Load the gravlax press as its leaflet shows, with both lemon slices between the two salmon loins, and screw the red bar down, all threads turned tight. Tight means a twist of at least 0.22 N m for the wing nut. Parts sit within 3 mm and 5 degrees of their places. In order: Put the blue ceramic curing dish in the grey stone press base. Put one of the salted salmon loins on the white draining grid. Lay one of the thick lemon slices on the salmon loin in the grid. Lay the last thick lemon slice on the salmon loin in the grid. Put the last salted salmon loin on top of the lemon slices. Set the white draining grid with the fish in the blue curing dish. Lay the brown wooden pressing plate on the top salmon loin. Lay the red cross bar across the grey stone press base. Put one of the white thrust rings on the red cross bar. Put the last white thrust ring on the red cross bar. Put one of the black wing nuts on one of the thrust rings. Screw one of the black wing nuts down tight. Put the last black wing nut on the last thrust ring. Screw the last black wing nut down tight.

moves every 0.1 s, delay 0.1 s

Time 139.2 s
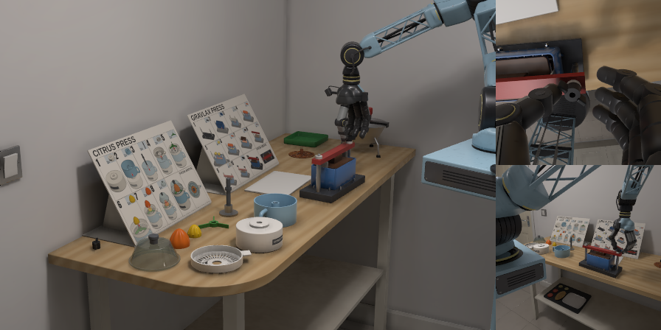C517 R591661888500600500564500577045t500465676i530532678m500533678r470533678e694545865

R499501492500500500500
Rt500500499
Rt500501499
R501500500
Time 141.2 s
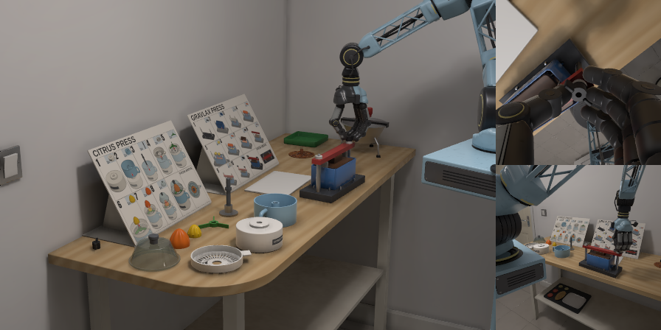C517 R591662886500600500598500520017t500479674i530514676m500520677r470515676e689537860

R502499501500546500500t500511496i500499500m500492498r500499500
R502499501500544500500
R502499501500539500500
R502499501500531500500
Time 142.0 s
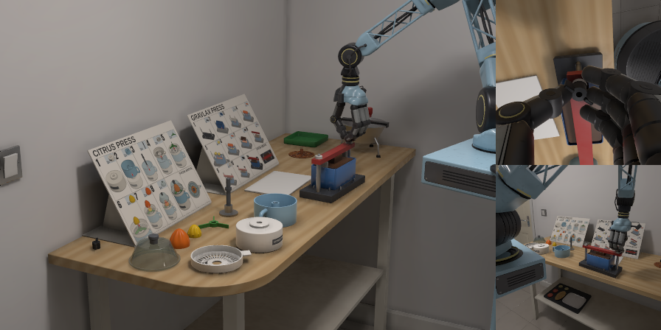C517 R591662886500600500576500435018t500480674i530513676m500521678r470514676e679527851

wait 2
Rt500507498m500494499
Rt500501500m500499500
Rt500499500i500501500m500501500r500501500
hold
Rt500499499i500502500m500502500r500502500
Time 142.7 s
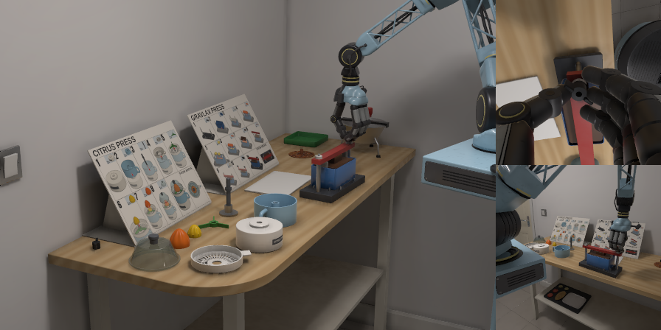C517 R591662886500600500575500434019t500479675i530513676m500521678r470514676e679526850

Ri500502500r500502500
Rt500496500i500505500m500505500r500505500
Rt500490500i500512501m500510500r500511501
Rt500485501i500515502m500514500r500515502
Rt500485501i500513502m500510500
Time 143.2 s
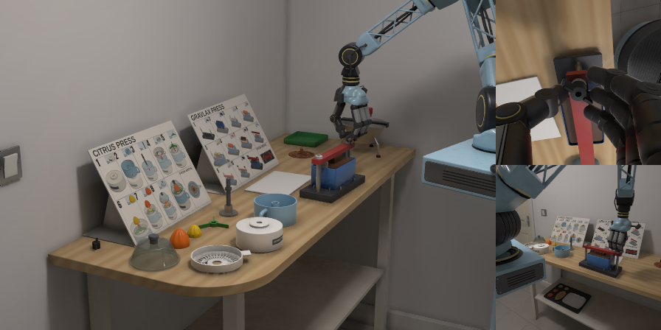C517 R591662885500600500575500434028t500474675i530519676m500526678r470519676e679526850

Rt500492500i500508501m500503500r500508501
R500500500t500499500m500498500
Rt500503500
Ri500501500
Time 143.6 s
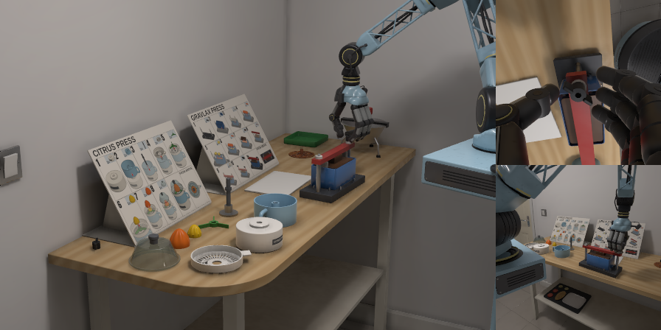C517 R591662886500600500574500433049t500462676i530531678m500534678r470531678e679526850

hold
hold
R500488500
R500475499501499501500
R502466497506492504500
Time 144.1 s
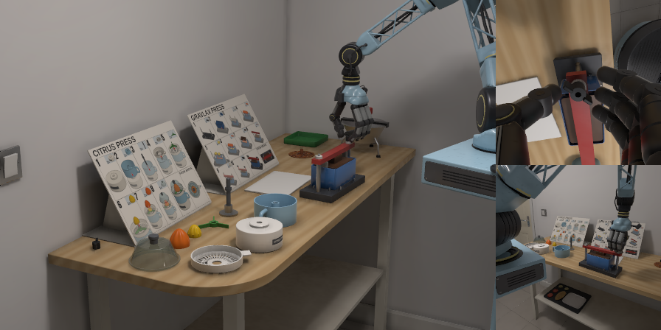C517 R591660886500600500574500433044t500465676i530532678m500533678r470532678e679525849

R504465495512484507500
R505469494516480509500
R505475495519478509500
R505478496521477507500
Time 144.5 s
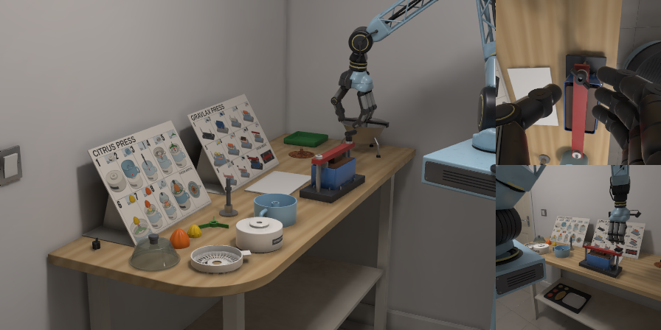C517 R592647885492599512583513446044t500465676i530532678m500532678r470532678e687513836

R505479495522478506500e509472450
R504480495520483505500e508479458
R504483496517486504500e505483464
R503484498515488503500e495483461
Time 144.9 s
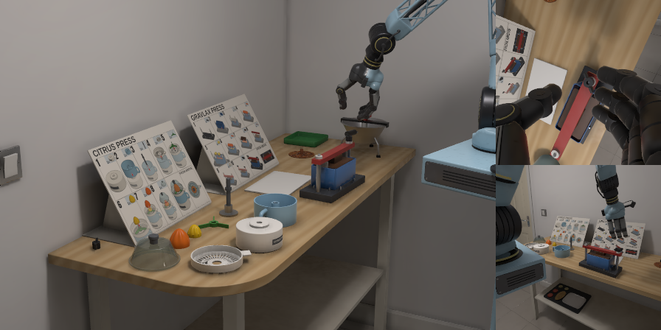C517 R593636883473588538593534487044t500465676i530532678m500532678r470532678e692502816

R502482496512492502500e489483457
R502480495508495502500e488485458
R502486498504498501500e493491472
Re497497490
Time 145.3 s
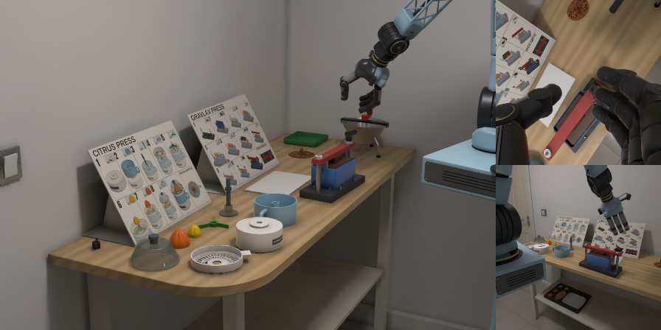C517 R594628881464580549592538506044t500465676i530532678m500532678r470532678e689495798

hold
hold
hold
R501499500 B500500503
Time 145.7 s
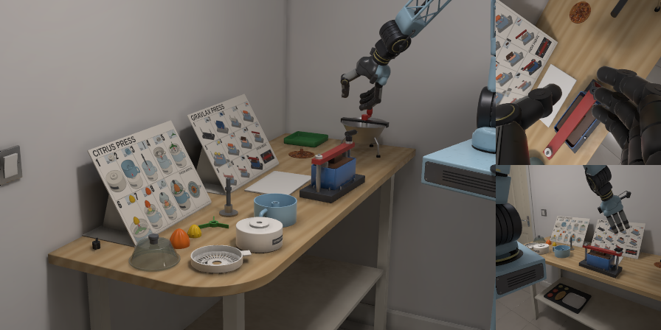C517 R594627881464579549592538507044t500465676i530532678m500532678r470532678e688494796

B500500509
B500500517
B500500524
R499500499 B500500530
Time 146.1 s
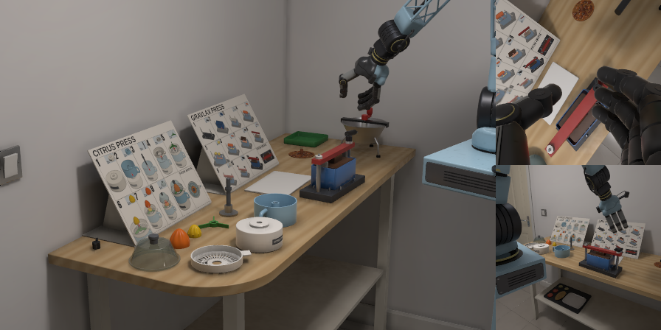C517 R593627879463579549592538508044t500465676i530532678m500532678r470532678e687494795

R499500499 B500500537
B500500544
R499500500 B500500549
B500500555
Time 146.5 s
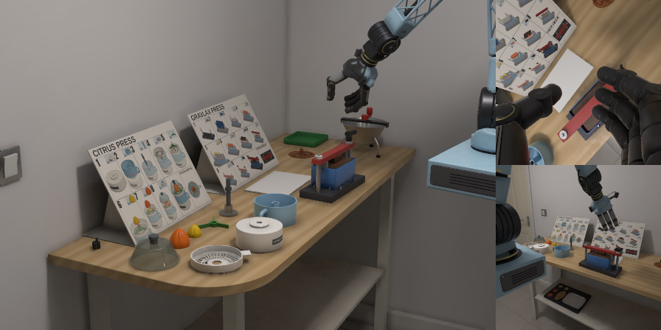C517 R578627867457579544590538519044t500465676i530532678m500532678r470532678e682494794

B500500560
B500500565
R500500499 B500500568
B500500572
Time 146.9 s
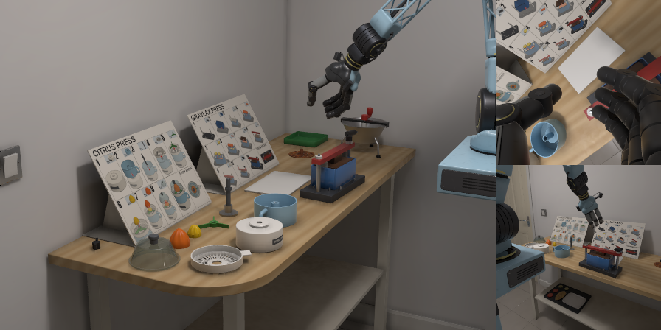C517 R559627845450579536586538534044t500465676i530532678m500532678r470532678e674494792

R500500500500499500500 B500500575
B500500577
B500500579
R500499499 B500500580
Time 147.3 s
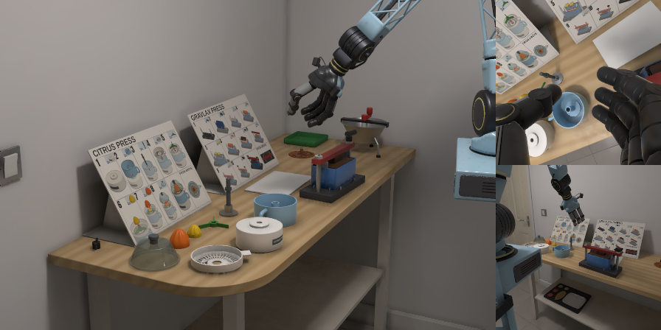C517 R542627813444579524576538553044t500465676i530532678m500532678r470532678e666494787

B500500580
B500500580
B500500579
B500500577
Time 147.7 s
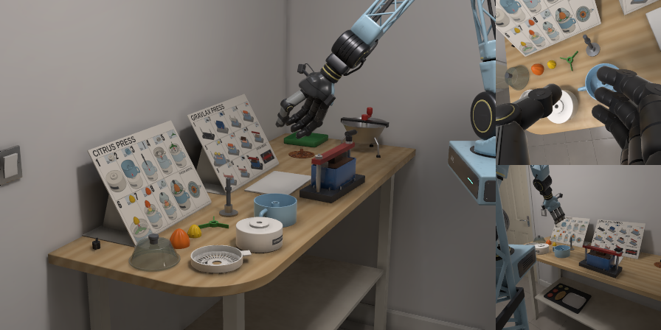C517 R531627775440579510561538570044t500465676i530532678m500532678r470532678e658494780

B500500575
B500500572
B500500569
B500500565
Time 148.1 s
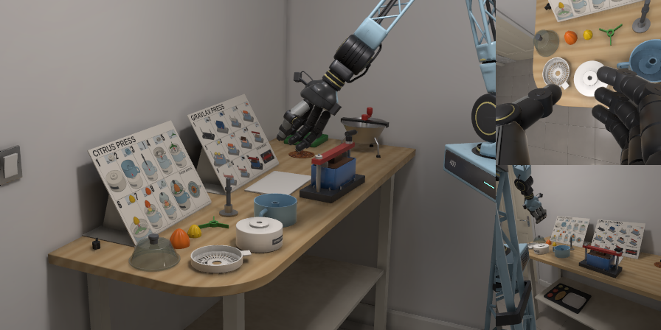C517 R530627742439579497546538580044t500465676i530532678m500532678r470532678e653494771

R500500501 B500500560
B500500555
B500500550
B500500544
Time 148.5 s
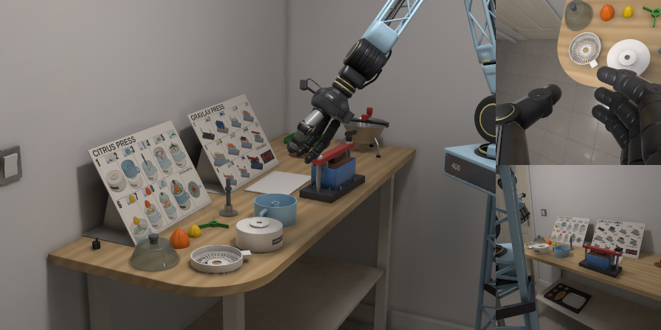C517 R535627708441579485528538588044t500465676i530532678m500532678r470532678e650494763

B500500537
R500500501 B500500530
B500500524
B500500517
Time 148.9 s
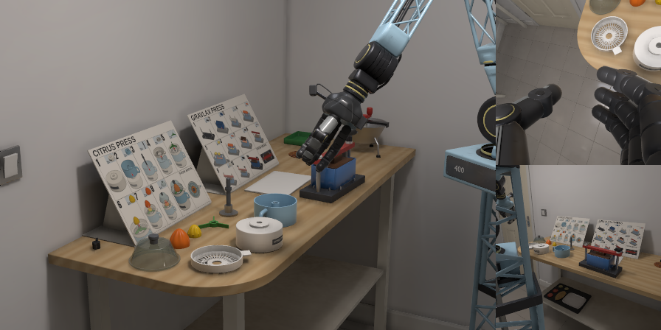C517 R541627691443579478518538591044t500465676i530532678m500532678r470532678e649494758

R499500501500501500500 B500500509
B502500503
B509500500
B519500499
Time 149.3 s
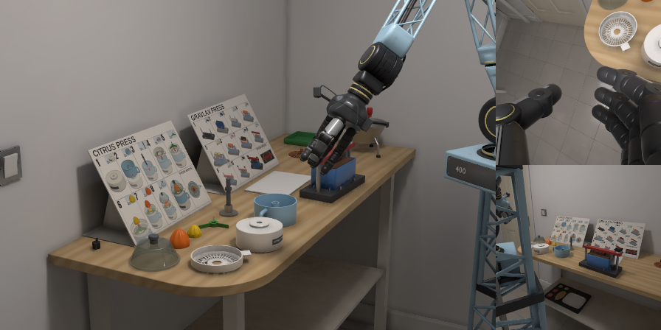C517 R543627686443579477515538591044t500465676i530532678m500532678r470532678e648494756

B531500499
B541500499
B550500499
B557500499
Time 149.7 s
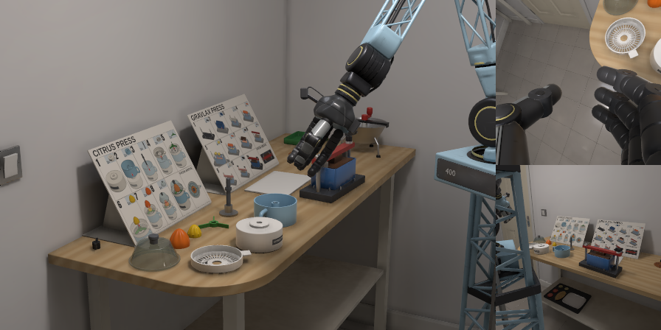C517 R533627679443579477515538591044t500465676i530532678m500532678r470532678e638494750

B563500499
B566500499
B566500499
B565500499
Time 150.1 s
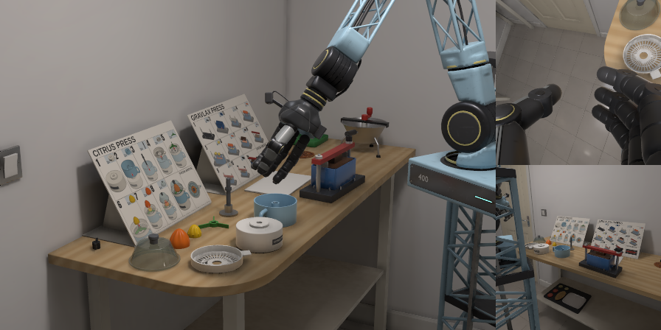C517 R510627666443579477516538591044t500465676i530532678m500532678r470532678e616494736

B562500499
B556500500
B549500500
B540500499
